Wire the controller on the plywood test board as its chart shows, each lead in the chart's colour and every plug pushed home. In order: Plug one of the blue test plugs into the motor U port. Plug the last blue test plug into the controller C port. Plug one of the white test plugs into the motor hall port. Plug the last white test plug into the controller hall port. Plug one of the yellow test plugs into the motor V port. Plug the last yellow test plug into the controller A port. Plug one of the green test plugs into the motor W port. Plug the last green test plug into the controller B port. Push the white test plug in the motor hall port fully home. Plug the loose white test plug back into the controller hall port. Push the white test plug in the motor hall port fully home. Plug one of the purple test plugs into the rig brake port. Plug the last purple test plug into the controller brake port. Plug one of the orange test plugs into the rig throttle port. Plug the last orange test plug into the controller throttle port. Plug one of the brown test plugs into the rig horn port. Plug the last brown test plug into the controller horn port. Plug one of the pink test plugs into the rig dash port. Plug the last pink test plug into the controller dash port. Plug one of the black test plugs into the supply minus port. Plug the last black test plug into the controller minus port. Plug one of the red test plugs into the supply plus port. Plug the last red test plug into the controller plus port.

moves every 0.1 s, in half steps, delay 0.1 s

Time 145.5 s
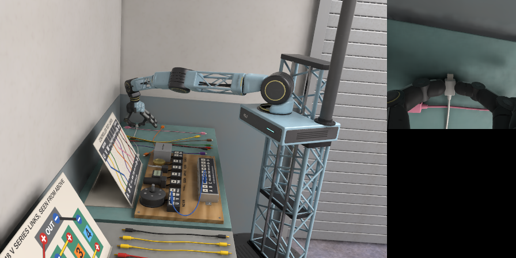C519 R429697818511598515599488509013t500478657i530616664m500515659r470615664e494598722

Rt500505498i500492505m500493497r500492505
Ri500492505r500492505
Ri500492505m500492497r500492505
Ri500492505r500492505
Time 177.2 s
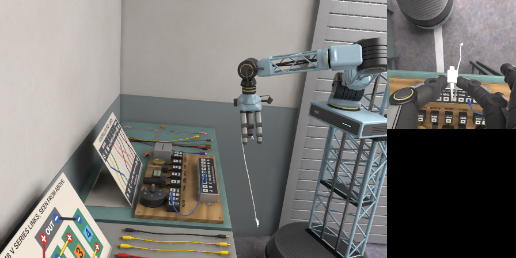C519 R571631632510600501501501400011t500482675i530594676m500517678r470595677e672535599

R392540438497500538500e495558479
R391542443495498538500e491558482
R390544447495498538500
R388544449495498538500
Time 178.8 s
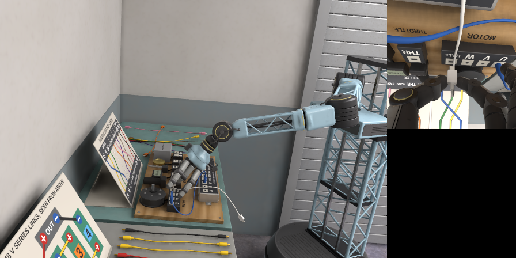C519 R498674595438578495506498400011t500482675i530594676m500517678r470595677e653589595

hold
hold
hold
R500502502496500501500
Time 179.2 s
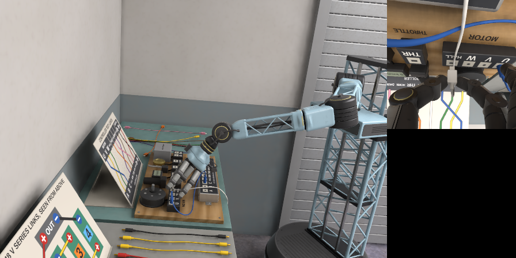C519 R497674596437578495506498400011t500482675i530594676m500517678r470595677e653589595

R499506502492502502500
R499510504492502502500
R499510502
R500508502
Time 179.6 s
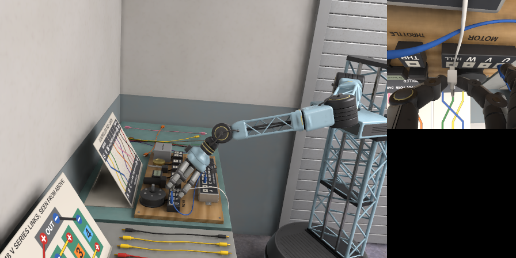C519 R497676596436577492505494400011t500482675i530594676m500517678r470595677e652589595

R500510500
R500512500e498514500
R500510500
hold
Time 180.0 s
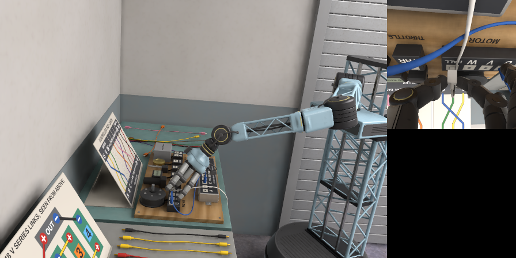C519 R497678596436577492505494400011t500482675i530594676m500517677r470595677e652590595

hold
hold
hold
hold
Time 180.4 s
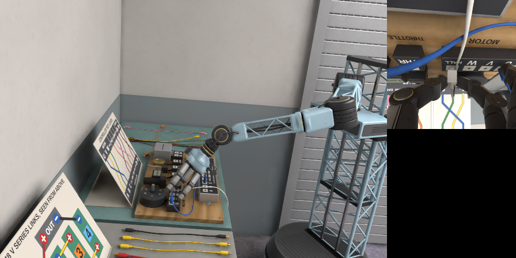C519 R497678596436576492505494400011t500482675i530594676m500517677r470595677e652591595

R500506500
R500510500
R500516500
R500520500
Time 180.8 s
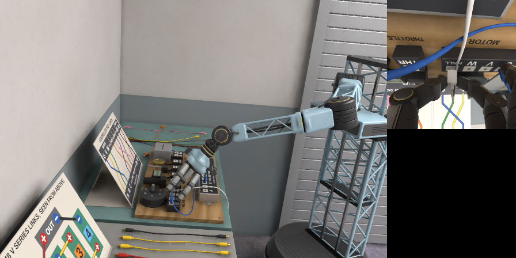C519 R497678596436576492505494400011t500482675i530594676m500517677r470595677e652591595

R500522500
R500524500
R500526500
Rt500522490m500466483
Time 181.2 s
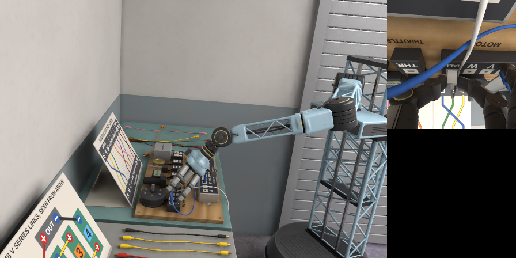C519 R497680596436576492505493400011t500482675i530595676m500517677r470595677e652592595

hold
R502520500
hold
hold
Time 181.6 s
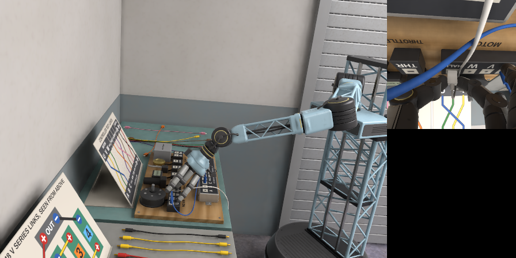C519 R497680596436576491505493400011t500483675i530595676m500517677r470595677e652592595

R502510500
R502500501
R502496501
R500494502
R500494500
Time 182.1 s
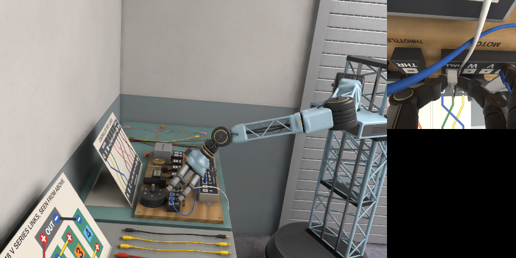C519 R497679596436577492505493400011t500483675i530595676m500517678r470595677e652591595

hold
hold
R502496501t500519491i500503499m500469484r500503498
R502498501t500508496i500513493m500483492r500514492
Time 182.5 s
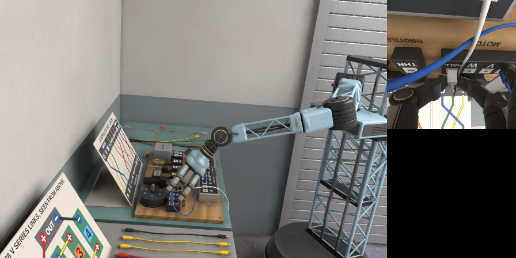C519 R497679596436577492505494400011t500483675i530595676m500517678r470595677e652591595

Rt500495500i500521488m500501499r500517491
Rt500491501i500526483m500507500r500522487
Rt500491501m500508500r500517488
R502498501t500493501i500510492m500508501r500512490
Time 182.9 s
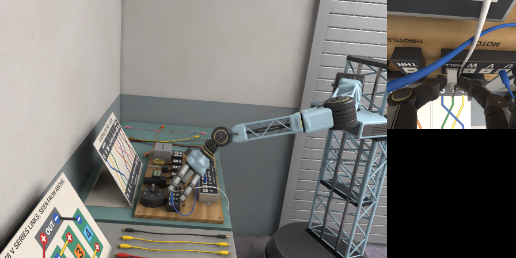C519 R497679596436577492505494400017t500479675i530614665m500519678r470612667e652591595

R504496501t500497500m500503500r500511491
R511490501i500501499r500508493
R519478503i500502498m500499500r500503497e522488490
R530462503r500499501e532478486
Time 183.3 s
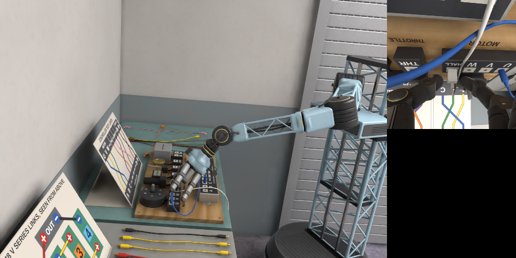C519 R498678596436577492505494400029t500473676i530623659m500525678r470626656e653590595

R545442505
R560424508i500503497
R580422513501494498500e571438478
R596432520504488493500e576440481
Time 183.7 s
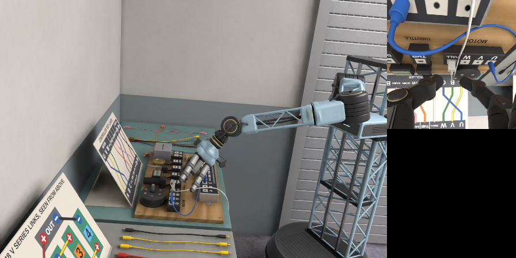C519 R506669597436576491505493400029t500473676i530622659m500525678r470625656e663581591

R609464531507482488500e573446486
R615496541508478484500e564458490
R619512547510474483500e556464494
R621516548510472481500e552468495
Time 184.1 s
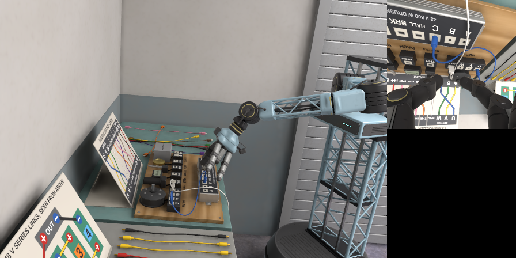C519 R530658603443581486518496402028t500473676i530622659m500525678r470625657e679570588

R621516548510472481500e545468499
R619518547510472481500e541470500
R616526545510472483500e543484498
R609540541507474486500e536498497
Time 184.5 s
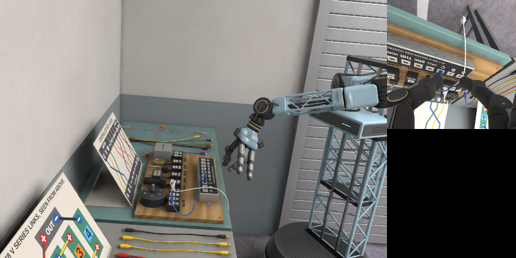C519 R556661613456588481538499407028t500473676i530622659m500525678r470625657e690564587

R580576530500482498500e529544491
R544610518494492510500e523592486
R518626508492498516500e516624490
R507624504488498519500
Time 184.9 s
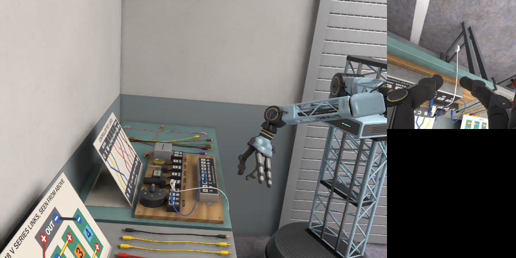C519 R574676619459588476550500413028t500473676i530622659m500525678r470625657e698573585

R503612503488500519500
R501596504490500517500e497580505
R501576504491500515500
R500556502492500510500
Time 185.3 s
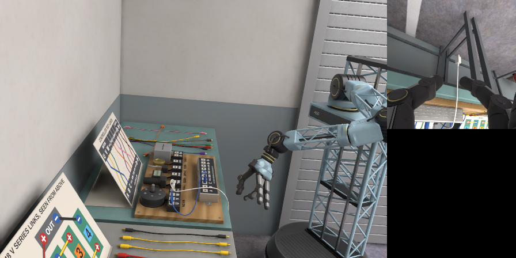C519 R574700619448580470550500414028t500473676i530622659m500525678r470625657e700596584

R502534501
R502512501499500502500
R500502500
R500500500
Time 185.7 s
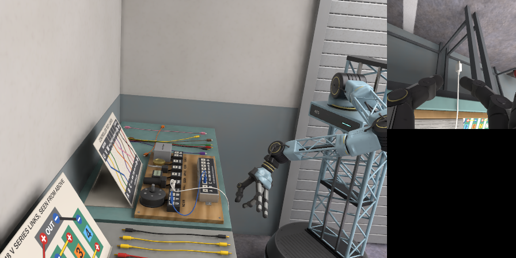C519 R575707620445577467550499413028t500473676i530622659m500525678r470625657e701604585

Rt500499500m500501500
R493506489500506500500
R485514475501516498500
R476522463503524495500
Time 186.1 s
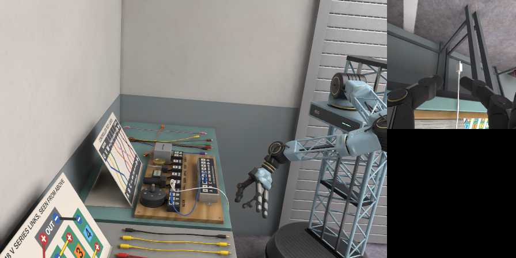C519 R574708619444576468549499413029t500472676i530622659m500525678r470625657e701603585

R473526459503530495500e483454496
R473528457503532495500e475452498
R472528453502532493500e460444498
R469532456502528493500
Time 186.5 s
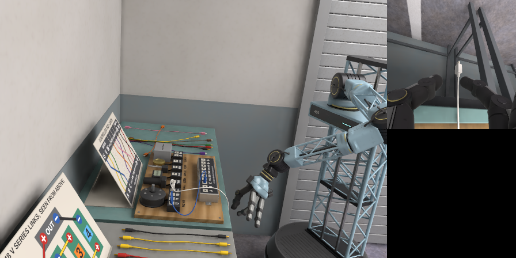C519 R568713611441579481530499405030t500472676i530622659m500526678r470625657e697594585

R466538463503524495500
R467532473501516498500
R475534490
R485522498
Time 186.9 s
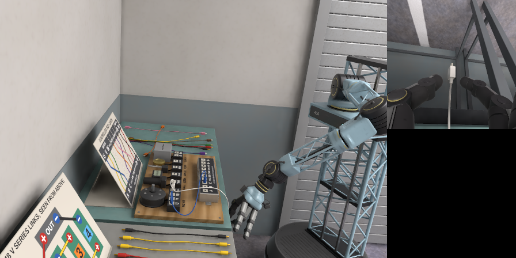C519 R562720603441581492514500401030t500472676i530622659m500526678r470625657e685587585

R496508499
hold
R500500502
Ri500503498m500499500
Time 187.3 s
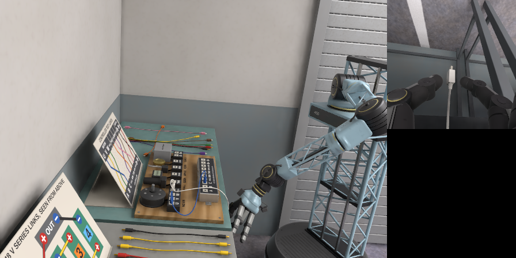C519 R559724603442581492513500401030t500472676i530622659m500526678r470625657e682589586

Rt500504500m500495500
R498500500
Rt500504500m500495500
Rt500504500m500495500
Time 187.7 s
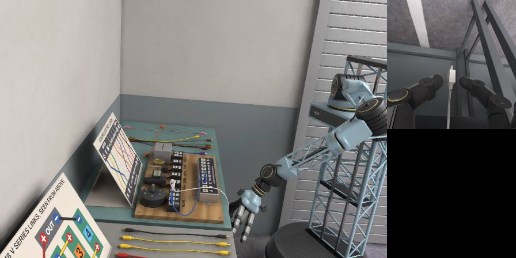C519 R559724603442581492513500401025t500474676i530624657m500523678r470625657e682589586

Rt500504500m500495500
Rt500504500m500495500
Rt500504500m500495500
Rt500504500m500495500
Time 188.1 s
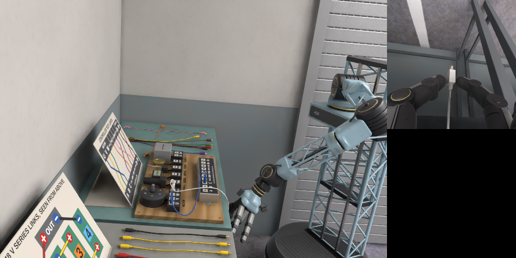C519 R559724603442581492513500401015t500478676i530624657m500517678r470625657e682589586

Rt500504500m500495500
R500498502t500499500m500499499
R514488505t500506498i500498502m500488495r500497502
R531476509t500515494i500493506m500476488r500493506
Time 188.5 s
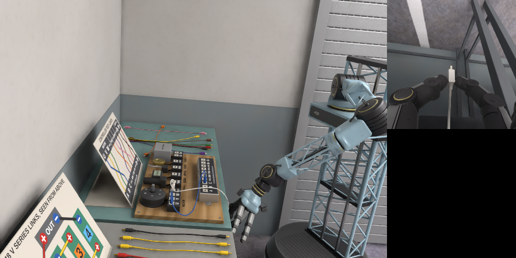C519 R559724603442581492513500401009t500481676i530625657m500514679r470625657e682589586

R551456516500496500500t500523489i500493506m500467481r500493506
R564438523500492500500i500492506m500469482r500492506
R549418523498478500500t500523489i500492506m500468482r500492506e565474496
R520404524496460501500i500492506r500492506
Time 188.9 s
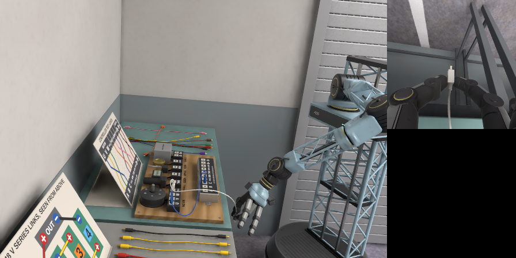C519 R569715606442581490516500401005t500482675i530618663m500511677r470617663e693583585

R500400525496450499500i500492505r500492505
R487402524496448499500i500492505r500492505
R485406522496448499500i500492505r500492505e450478504
R485406522496448499500i500492505r500492505e438478507
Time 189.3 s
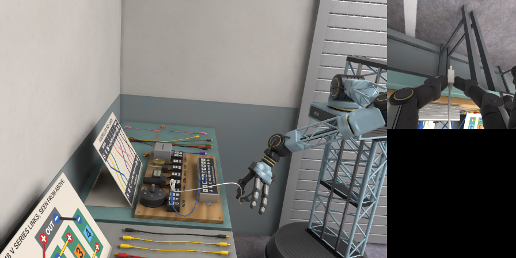C519 R571694611449580470547497412005t500483675i530608669m500511677r470607670e695578585

R483406521496448499500i500492505r500492504e423474513
R477410522494448500500e406472519
R458420521494446500500e385480527
R437434522494446500500i500499500r500496502e369490535
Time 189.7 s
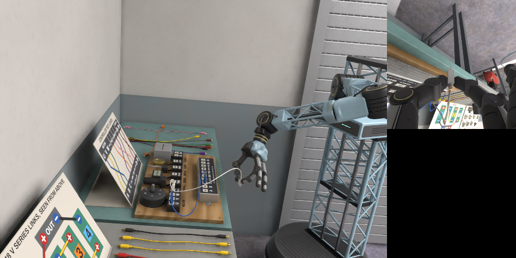C519 R569674614464579451576495436005t500483675i530599675m500511677r470598675e681573587

R417452523496450499500e357502546
R405464524495452497500e353512555
R397474524495454497500i500498501e357520562
R392482523494454500500e361528572
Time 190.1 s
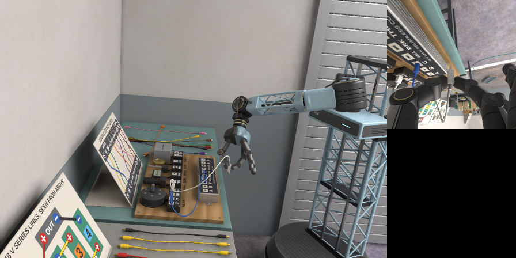C519 R553663618485578439595493468005t500483675i530598675m500511677r470595676e653573595

R400492519494458500500e373522577
R420522512496470501500e400500570
R445544503496482501500e433504552
R471548499
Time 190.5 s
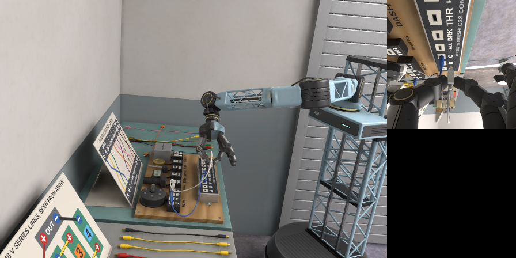C519 R533663622505576436600492498005t500483675i530596676m500511677r470594677e627577611

R487542499
R495522497
R500506498
hold
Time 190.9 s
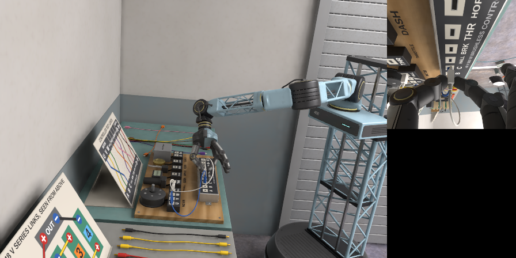C519 R529671622507575435600492501005t500483675i530596676m500511677r470594677e621580615

hold
hold
R500504502501490506500
R502510501502480510500
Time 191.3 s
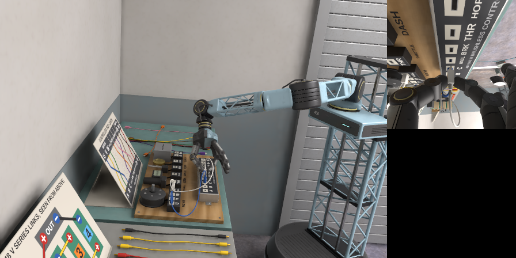C519 R529671622506576435600492501005t500483675i530596676m500511677r470594677e621580615

R502514500502482508500
R500514500501490504500
R500512500
R500510502
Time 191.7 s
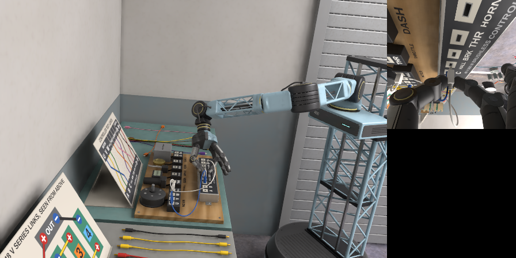C519 R529673622510577437599497512005t500483675i530596676m500511677r470594677e621583615

R500508502
R500510500
hold
R500506500500500500500
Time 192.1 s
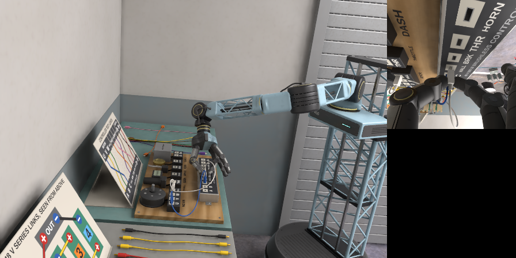C519 R529675622510577437599498512005t500483675i530596676m500511677r470594677e621584615

hold
hold
R500510500
R500516500
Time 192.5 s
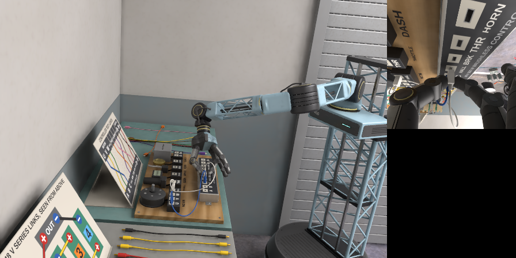C519 R529675622510577437599498512005t500483675i530596676m500511677r470594677e620584615

R500520500
R500524500
R500522500
R502522500
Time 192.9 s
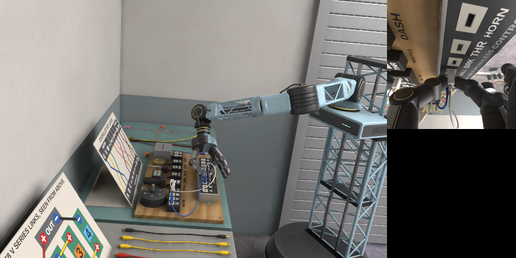C519 R529677622510577436599498513005t500483675i530596676m500512677r470594677e620585616

hold
hold
R500510500
R500500500
